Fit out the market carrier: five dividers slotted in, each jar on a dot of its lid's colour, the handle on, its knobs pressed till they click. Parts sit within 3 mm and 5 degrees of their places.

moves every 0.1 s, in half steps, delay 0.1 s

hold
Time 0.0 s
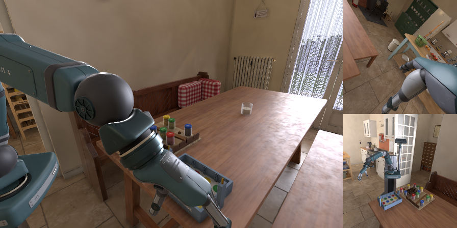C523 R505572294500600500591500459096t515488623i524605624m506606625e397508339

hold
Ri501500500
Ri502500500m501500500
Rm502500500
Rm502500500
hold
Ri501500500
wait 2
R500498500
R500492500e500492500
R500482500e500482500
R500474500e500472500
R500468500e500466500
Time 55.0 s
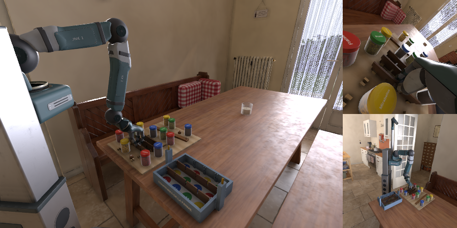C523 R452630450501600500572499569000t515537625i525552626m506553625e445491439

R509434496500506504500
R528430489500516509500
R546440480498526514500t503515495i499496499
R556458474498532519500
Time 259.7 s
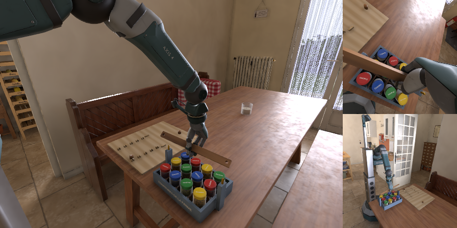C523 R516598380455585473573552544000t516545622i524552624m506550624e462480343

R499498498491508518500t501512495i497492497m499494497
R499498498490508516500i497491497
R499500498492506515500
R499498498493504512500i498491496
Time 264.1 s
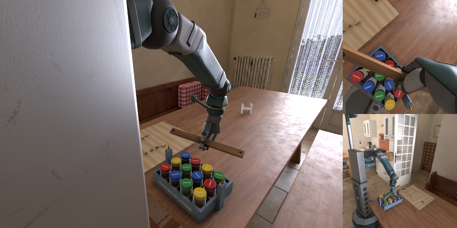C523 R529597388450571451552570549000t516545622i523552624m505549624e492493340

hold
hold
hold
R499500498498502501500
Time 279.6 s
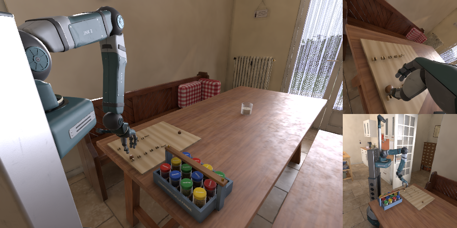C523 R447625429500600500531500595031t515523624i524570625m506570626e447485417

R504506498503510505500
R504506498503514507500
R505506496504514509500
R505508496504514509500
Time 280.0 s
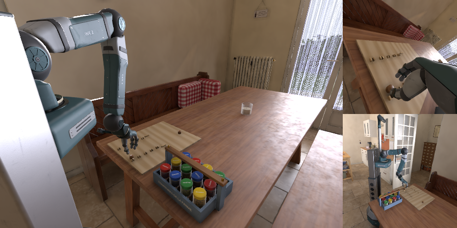C523 R447626429495600502538499592031t515523624i524570625m506570626e448487417

R505508496504514509500
R505510497504514509500
R504514498504514509500
R504520498503514507500
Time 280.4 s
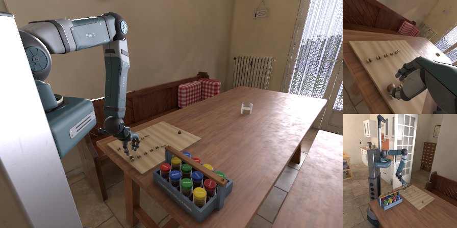C523 R448628429490599506548499588031t515523624i524570625m506570626e449490417

R504528498503508505500
R502534499
R500530500
R500522500500500500500
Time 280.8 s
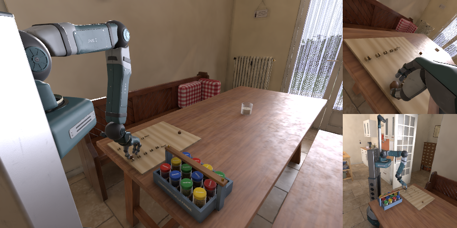C523 R448634428487599508552500585031t515523624i524570625m506570626e450496418

hold
hold
hold
Rt500505500i500496500m500495500
hold
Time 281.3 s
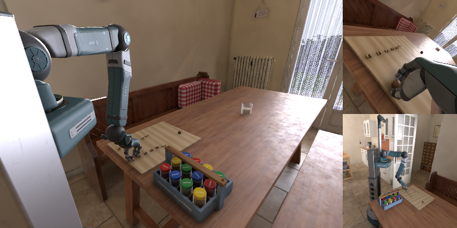C523 R448636428487599508552500585031t515523624i524570625m506570625e451499418

Ri500496500m500494500
Rt500504500i500496500m500494500
Ri500496500m500495500
Rt500503500i500496500m500494499
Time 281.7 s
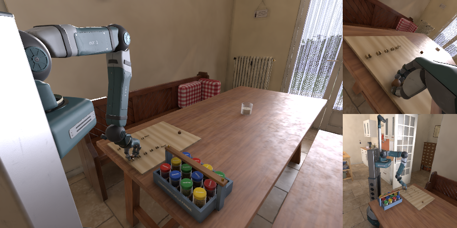C523 R448636428487599508552500585020t515529624i524564625m506563626e451499418

Rt500503500i500496500m500494500
Rt500499500i499500500m500499500
Rt500507498i499498499m500498498
Rt501515496i499495498m500495497
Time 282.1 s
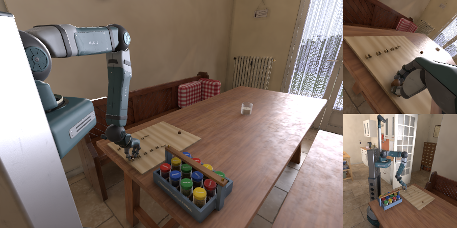C523 R448636428487599508552500585017t515529625i524562625m506559626e451499418

R500502500t502520493i499491497m499492496
Rt502518494
Rt502518494i499490497m499490496
Rt501516495i498490497
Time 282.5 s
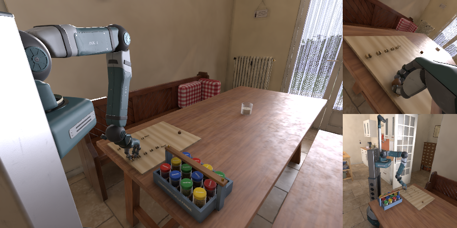C523 R448636428487599508552500585013t516533623i524562625m506559625e451499418

Rm500491496
hold
hold
R500488500
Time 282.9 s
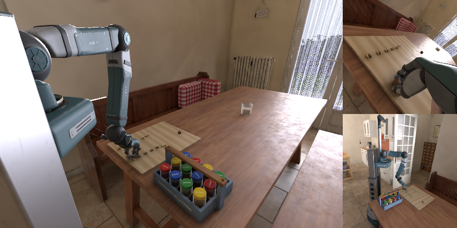C523 R448636428487599508552500585013t516532624i524562625m506559625e451499418

R504474498
R516456497500504500500
R535442495500510500500
R560438487500518500500
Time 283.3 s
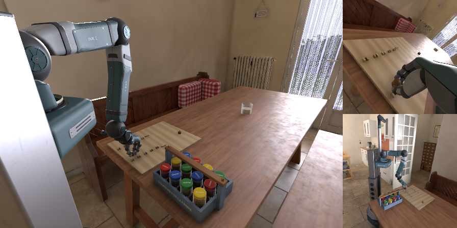C523 R450629428488599508554500584013t516532624i524562625m506559625e451494417

R584442480500526500500
R594446473500530500500
R596446468500528500500
R595444462500528500500
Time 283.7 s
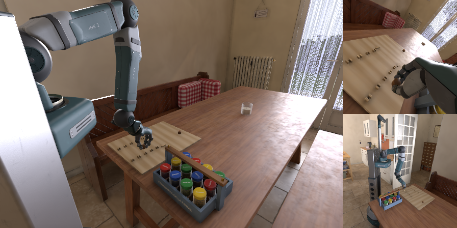C523 R467617424489599511568500573013t516532624i524562625m506559625e462480408

R593444454500528500500
R591446450500528500500
R586448448500528500500
R576454451500524500500
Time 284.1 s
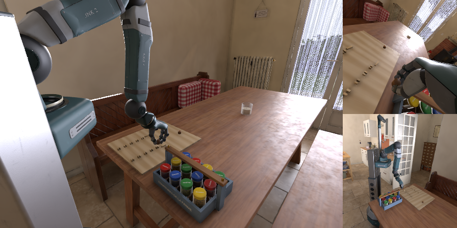C523 R486605415491599513582500557013t516532624i524562625m506559625e472467394

R562462453497520499500
R542482467497514499500
R524500480500508500500
R512508492
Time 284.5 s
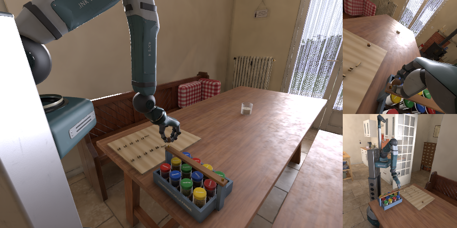C523 R497599407493599514589500547013t516532624i524562625m506559625e475460383

R505508496
hold
R501502497
R500502500
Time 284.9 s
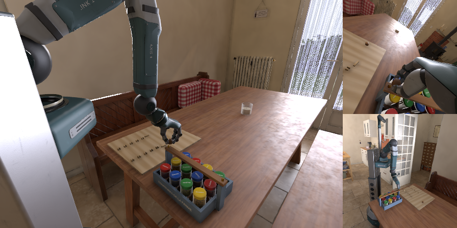C523 R498601407493599514589500546013t516532624i524562625m506559625e477461383

R500502500500500500500
hold
hold
R495502503500498500500
R489506505500496500500
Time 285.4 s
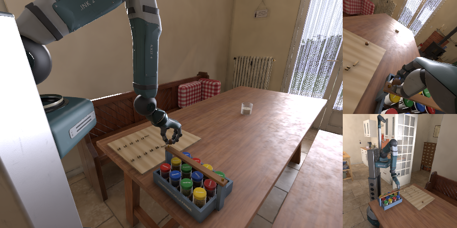C523 R498601407493599514589500546013t516532624i524562625m506559625e477461383

R491510504
R496510502
R500510500
R500510500
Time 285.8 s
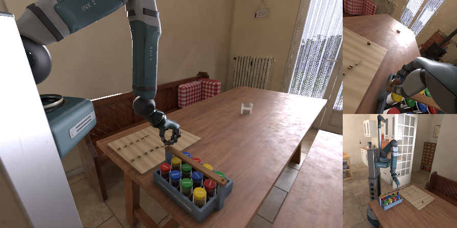C523 R496603407493599513588500547013t516532624i524562625m506559625e477463384

R500510500
R500510500
R500510500t500516495i498489497m500493497
R500508500
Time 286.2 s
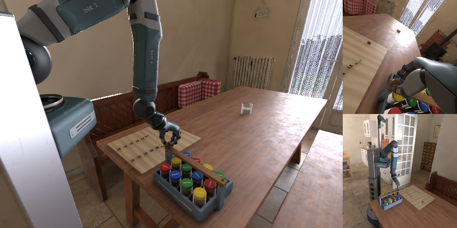C523 R496605407493599513588500547012t515533624i524562625m506558624e478465385

R500506500
R500504500t503515495i498487495m500496499
hold
Rt503510498i498489497m500499500
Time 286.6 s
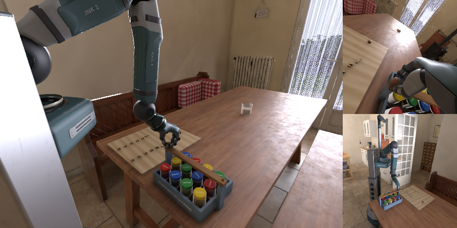C523 R496606407493599513588500547009t513534623i524562626m506555624e479467386

Ri498490497
hold
Rt503508498i499492498
Rt501503499i500497499
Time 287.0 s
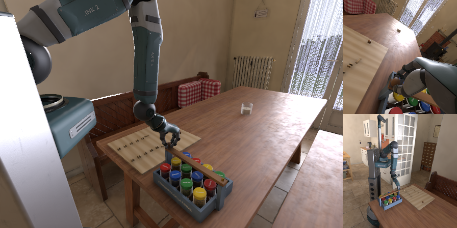C523 R496606407493599513588500547010t513534624i524562626m506555624e479467386

Rt500499500i500501500m500501500
Rt500497500i499503500m500503500
Rt500495500i499505500m500506500
Rt501492500i499507500m500513501
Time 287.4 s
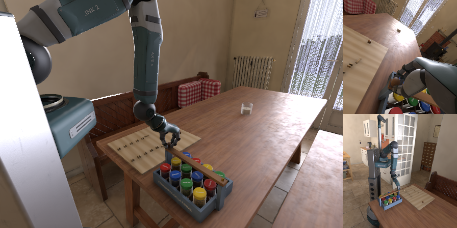C523 R496606407493599513588500547013t513532624i524564626m506556624e479467386

Rt502495500i500504500m500512501
Ri500501500m500507501
R500498500
R500488500
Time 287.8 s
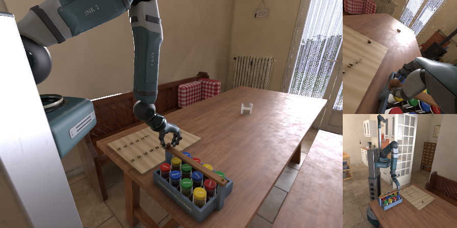C523 R496606407493599513588500547028t514526624i524569626m506568625e479467386

R500478500
R500474500499498498500
R500480500497496499500
R498488501497496499500
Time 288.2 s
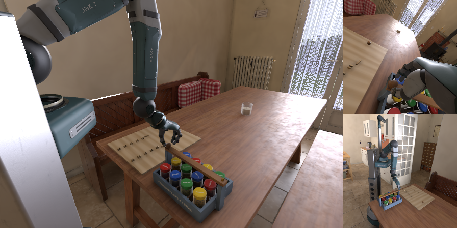C523 R496603407493599513588500548028t515526624i524568626m506568625e477463384

R499494503496494497500
R499498503496492497500
R499498503496494497500
R498498501496494497500
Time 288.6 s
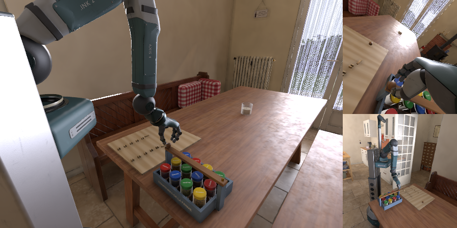C523 R496601407494599511586499551028t515526624i524568626m506568625e476461384

R500498500495492498500
R501500502495492498500
R499500503496494497500
R498500501496494497500
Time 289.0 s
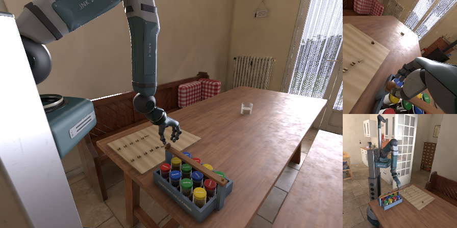C523 R496601408496600507583500556028t515526624i524568626m506568625e476460384

R498498501496494497500
R499498503496494497500
R499500503496494497500
R499500503496494497500
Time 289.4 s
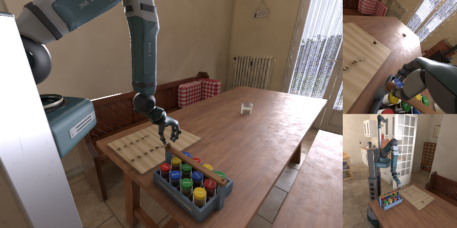C523 R496600408497600505580500559028t515526624i524568626m506568625e475460384

R498498501496492497500
R498498501496492497500
R500498500496494497500
R501498502497494499500
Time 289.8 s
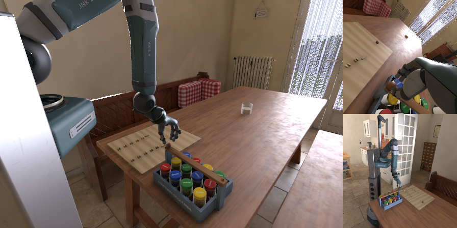C523 R496600408499600502577499563028t515526624i524568626m506568625e475460384

R501500502497496499500
hold
R500500500
Rt500504500i500494499m500495500
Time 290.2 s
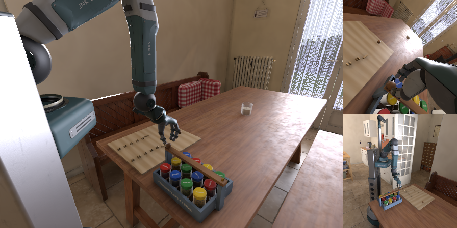C523 R496600408500600500575500566028t515526624i524568626m506568625e474459384

hold
Ri500494500m500495500
Rt500503500i500496500m500495500
Rt500503500i500496500m500495500
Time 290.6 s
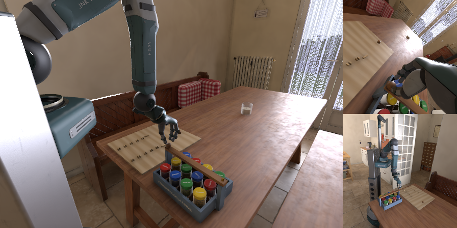C523 R496600408500600500575500566018t515529624i524562625m506563625e474459384

Rt500503500i500495500m500495500
Rt500503500i500495500m500495500
Rt500504500i500495500m500495500
Ri500495500m500495500
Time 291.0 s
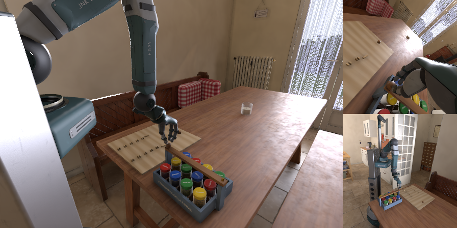C523 R496600408500600500575500566009t515532624i524557625m506557625e474459384

Rt500504500i500495500m500495500
Rt500504500i500496500m500496500
hold
Rt500504501
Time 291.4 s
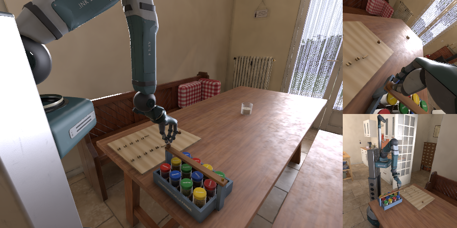C523 R496600408500600500575500566000t515537624i524552626m506552626e474459384

R500504500t500504500
R500508500t500505500
R500510500t500503499i500498499m500498499
R500510500t501507497i499496498m500496498
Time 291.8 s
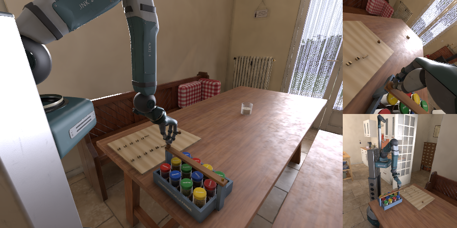C523 R496601408500600500575500566000t515541625i524551626m506551626e475460385

R500510500t501511496i498494498m500494497
R498510501t501509497i499496499m500496498
R497514499t501507498i499495499
R499518498t500505498i499496499m500498500
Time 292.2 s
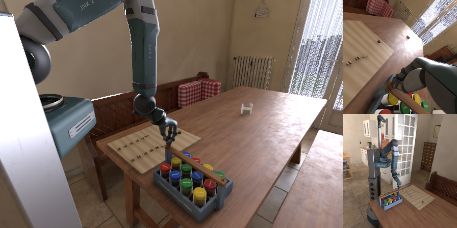C523 R496602408500600500575499566000t515542624i524550626m506548624e475461385

R500520500
R500522500
R497524499
hold
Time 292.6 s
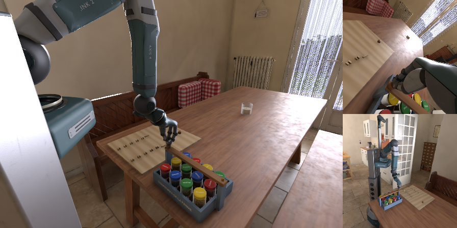C523 R496602408501600501575499566000t515541624i524549625m506547624e476462386

hold
R497512499
R498498501
R502476508498498501500
R508456523500496500500i499498499m500500499
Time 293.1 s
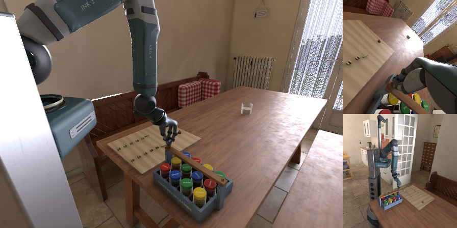C523 R496602408500600500575500566000t515540624i523549625m506548625e475461385

R522472551500494500500t500501499i500504500m500505500
R533504579500490500500t500491500i502513501m501515501
R539526597500490500500t500484500i502519501m501520501
R536530600502490499500t500484501i501518501m500517501
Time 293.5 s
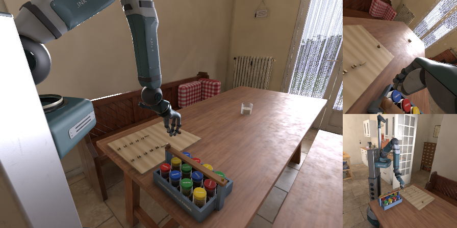C523 R501599421500600499572500570003t515537624i524554626m507557625e472458386

R531532598502490499500i500513499m499510500
R525532601500488500500i499506499
R524532603500490500500
R523532604502490499500
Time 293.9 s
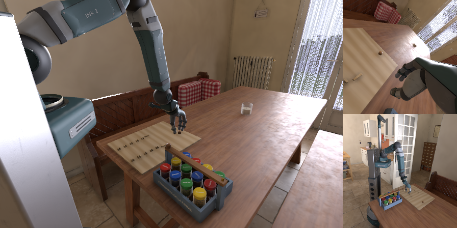C523 R508605442500600499566501575031t515524625i524569625m506570625e472468394

R517532602502490499500
R513530602502490499500
R509530604502490499500
R507530605502490499500
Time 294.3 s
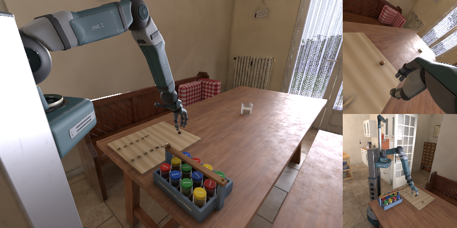C523 R512612463500600499560501580032t515523625i524570625m506571625e471481402

R506530606502490499500
R501530601502490499500
R500528589502492499500
R498526572502494499500
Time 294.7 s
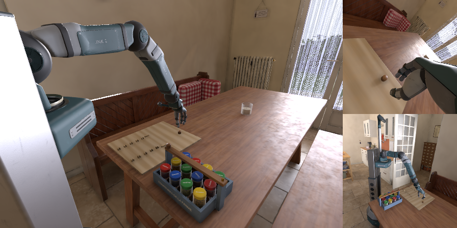C523 R513618484500600499555501584032t515523625i524570625m506571625e469497409

R498526543
R499524521502498499500
R499518507
R499510503
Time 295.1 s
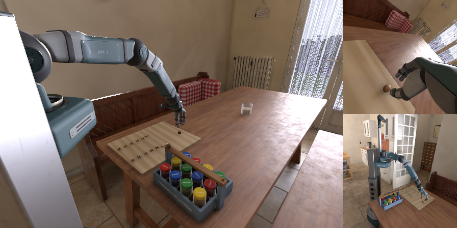C523 R513623492500600500553500585032t515523625i524570625m506571625e467510411

R500506500
hold
hold
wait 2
R499508498
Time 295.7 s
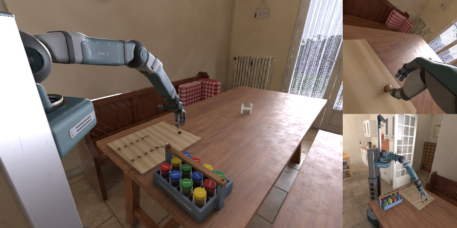C523 R513624492500600500553500585032t515523625i524570625m506571625e466512411

R498518496
R498530496
R498538496
R498540496
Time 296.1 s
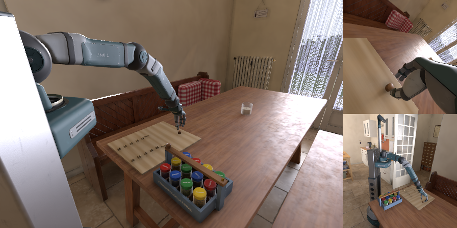C523 R512628492500600500553500585032t515523625i524570625m506571625e466515411

R499534498
R500524500
R500516500
R500508500
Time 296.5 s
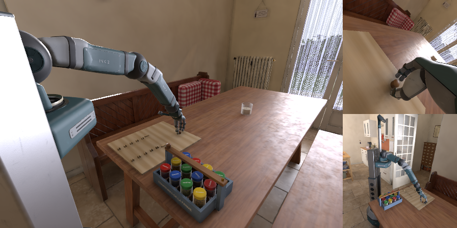C523 R512635492500600500553500585032t515523625i524570625m506571625e466522410

hold
hold
R500500500t500507500i500495500m500495500
hold
Rm500495500
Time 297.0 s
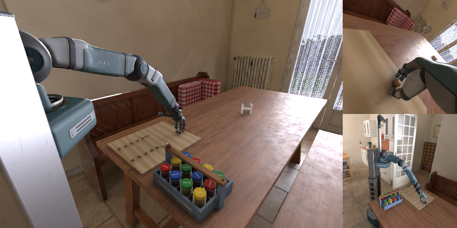C523 R512636492500600500553500585030t515524625i524569625m506570625e466524410

Rt500505500i500495500m500495500
Rt500505500i500495500m500495500
Rt500505500i500495500m500495500
Rt500500499i500501500m500495500
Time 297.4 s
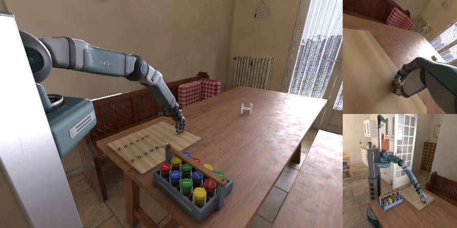C523 R512636492500600500553500585017t515531625i524563626m506563626e466524410

Rt501508498i499497499m500497499
Rt502516495i499493498m500494497
Rm500495497
Ri499493498
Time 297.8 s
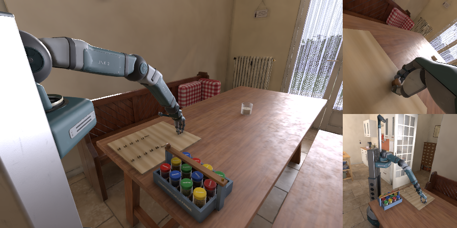C523 R512636492500600500553500585015t515532625i524562625m506561626e466524410

Ri498492497m500494497
hold
hold
R500488500
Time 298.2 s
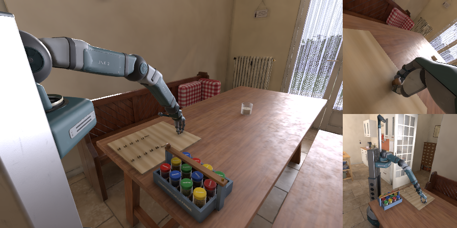C523 R512636492500600500553500585013t515533624i524562625m507561625e466524410

R503474496
R514460482500504500500
R527456463498508501500
R545460441498512501500
